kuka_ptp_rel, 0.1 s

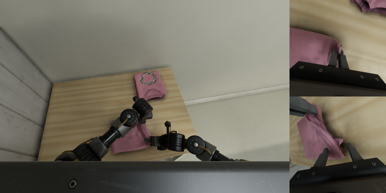R joints 3 24 -53 101 -25 -46 78, 325 -39 33, 27 48 -83, 17 -88 -45, 60. L joints 14 -2 -44 84 -5 -92 59, 436 24 61, 14 7 -99, 18 -98 -4, 7. Torso joints 946. Base. Head 0 58. Camera 119 0 827, 53 0 -85, 0 -100 0

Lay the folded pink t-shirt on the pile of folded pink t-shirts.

R: PTP_REL {A1 -0.08, A2 -0.02, A3 0.29, A4 -0.05, A5 -0.46, A6 0.36, A7 0.67}
L: PTP_REL {A1 -0.14, A2 0.27, A3 -0.06, A4 0.83, A5 0.05, A6 -0.20, A7 0.03}
L: GRIP(4.9)
